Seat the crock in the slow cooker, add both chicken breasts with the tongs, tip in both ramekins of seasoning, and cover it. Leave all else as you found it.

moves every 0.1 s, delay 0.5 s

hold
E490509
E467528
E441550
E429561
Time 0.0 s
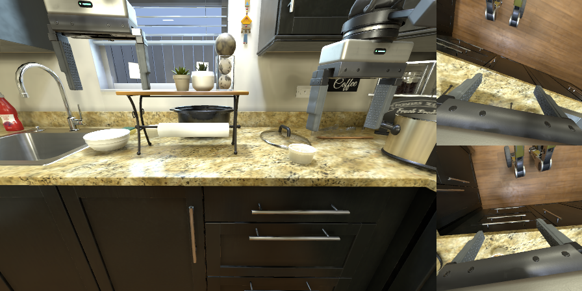C520 R556518318500600500401500487110e596484261 L451501326500600500401500487110e436481265 E492520

E440552
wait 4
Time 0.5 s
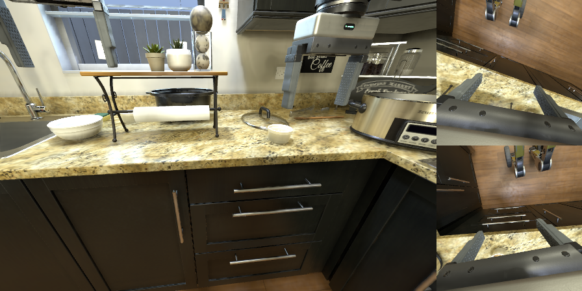C528 R542515326500600500404500472110e590481276 L436498318500600500404500472110e430478255 E484528

hold
hold
hold
R500499500 L500499500
R500495500e500495500 L500495500e500495500
R500490500e500489500 L500490500e500489500
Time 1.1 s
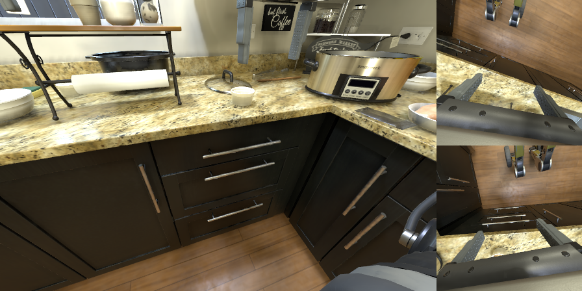C536 R524511332500600500410500457110e580478291 L422495307500600500410500456110e426474244 E474536

R500485500e500484500 L500485500e499483499
R500480500e500481500 L500480500e500481500
R500476500e499478500 L500476500e502480503
R500474500e498478499 L500474500e510478503
R500476500e499479500 L500477500e508478502
R500479500e500480500 L501478500e503479500
R500480500e500479500 L500480500e500479500
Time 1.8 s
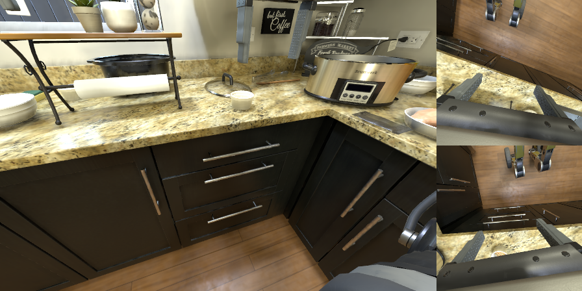C536 R524511332500600500410500457110e580479291 L422495307500600500410500456110e427476244 E474536

R500480500e500479500 L499479501e500479500
R500479500e500478500 L500479500e500478500
R500480500e500479500 L500480500e497479499
R500480500e500479500 L500480500e498479499
R500479500e500479500 L500479500e501479500
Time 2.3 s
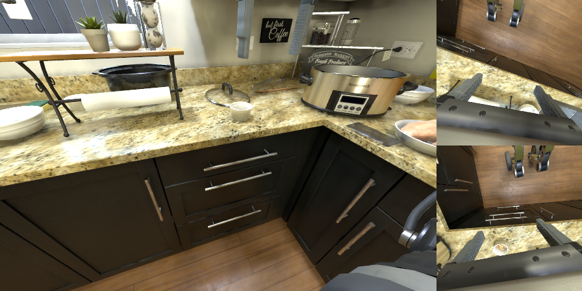C536 R524509332500600500410500457110e579478291 L422493307500600500410500456110e429475245 E474536

R500478500e500479500 L500478500e502479500
R500478500e500479500 L500478500e501479500
R499479500e500479500 L500479500e499479500
R500479500e500479500 L500479500e500479500
R500480500e500479500 L500480500e498480500
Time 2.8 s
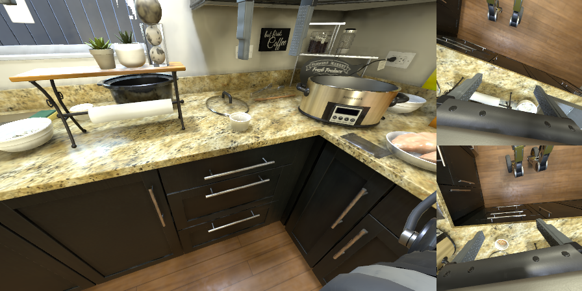C536 R524510332500600500410500457110e579478291 L422493307500600500410500456110e429475245 E474536

R500480500e500479500 L500479500e499479500
R500480500e500479500 L500480500e498479500
R500479500e500479500 L500480500e499479500
R500481500e501480500 L500482500e494481499
R500486500e502481501 L500485500e492480497
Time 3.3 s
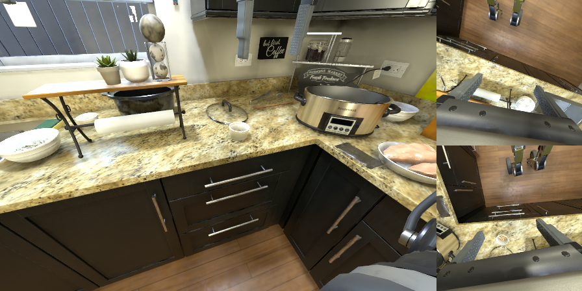C536 R524509332500600500410500457110e579478291 L422493307500600500410500456110e429475245 E474536

R500491500e502488501 L499491500e495486497
Re501495500 L500496500e499494499
hold
hold
hold
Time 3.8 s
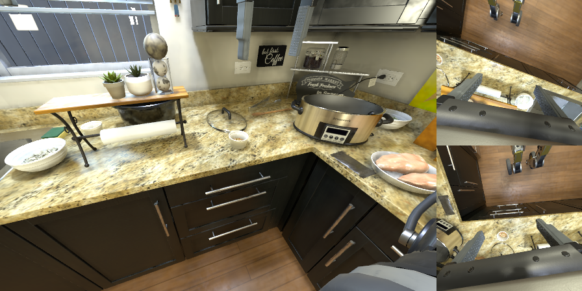C536 R524510332500600500410500456110e579478291 L422494307500600500410500456110e428476245 E474536

R511506501504503501491 L502500489504504501500e487491477
R524513502508507502476 L504500478508508503497e473486455
R536518501511511503500 L508498466511512504500e464490444
R543522502514513503485 L510498461513514504500e460500444
R548526504516515503500 L509499466512513504500e464508454
R550527503516515503486 L507500474509510503500e474511469
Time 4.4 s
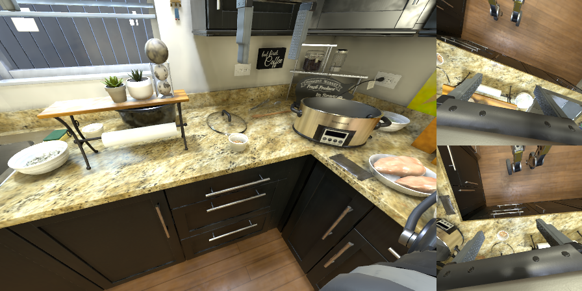C536 R524511332500600500410500457110e580478291 L422495307500600500410500456110e426474244 E474536

R546525503514514503500 L505500485505506502500e485508484
R539521503512512502500 L502500494
R534517503510510501500
R522512502507507501500
R509505501
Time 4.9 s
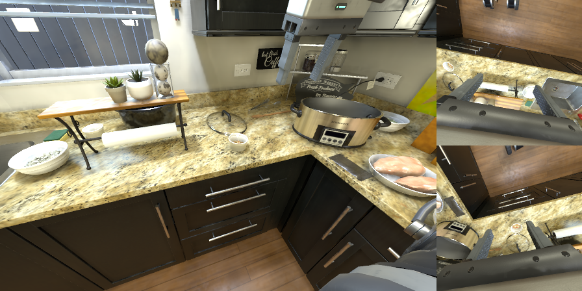C536 R544522334497597523403503476071e602492284 L425495291495598521403501476107e409472218 E474536

Re502498498
Re505489491
Re505487488
Re506484484
Re506481481
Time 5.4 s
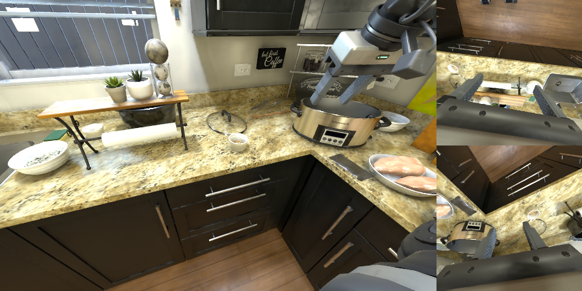C536 R562532335498590544400500496057e615528287 L426495287495597526402500481107e404474213 E474536

Re505477478 L500500500
R503501500501501500493e504478476
R511505501504503500500e506488472
R516508501505505501500e508496469
R512506500
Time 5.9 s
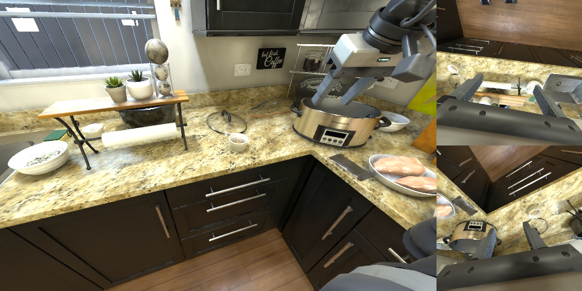C536 R563533335499590544400501497057e616524283 L426495287495597525402500481107e405474213 E474536

R504502500501501501500
hold
hold
hold
hold
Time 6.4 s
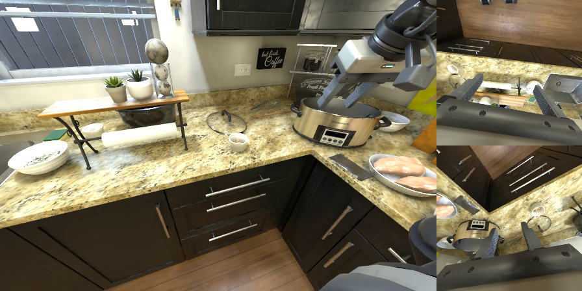C536 R567535335501588547400501501050e619515269 L426495287495597525402500481107e405474214 E474536

hold
E496499
E477498
E447495
E413493
E387490
E375489
E380489
